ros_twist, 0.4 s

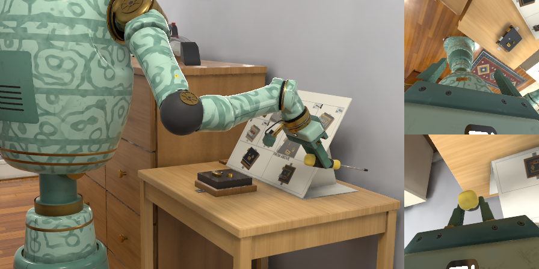R 280 -620 923, 49 -31 -81, 57 82 3, 33. L 330 -19 1143, -12 -16 -98, -16 -97 18, 110. Base. Camera -1076 -1072 1237, 85 50 -18, 51 -86 1

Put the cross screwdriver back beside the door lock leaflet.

right_twist: {linear: {x: 0.006, y: 0.000, z: -0.186}, angular: {x: -0.17, y: -0.30, z: 0.40}}
right_gripper: {position: 0.000}
left_twist: {linear: {x: 0.000, y: 0.000, z: 0.000}, angular: {x: 0.00, y: 0.00, z: 0.00}}
left_gripper: {position: 0.110}
cmd_vel: {linear: {x: 0.000, y: 0.000}, angular: {z: 0.000}}
